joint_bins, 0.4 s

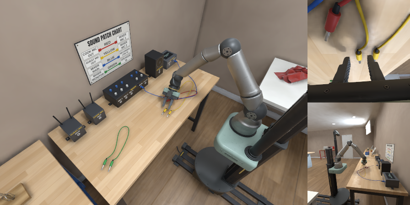R joints 2 36 9 108 45 48 -127, 516 178 34, -8 60 -80, -99 -14 -1, 34. Torso joints 505. Base. Camera 130 800 878, 42 -52 -74, -77 -63 1

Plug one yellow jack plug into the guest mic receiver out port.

126 134 131 128 131 120 126 79 128 128 128 128
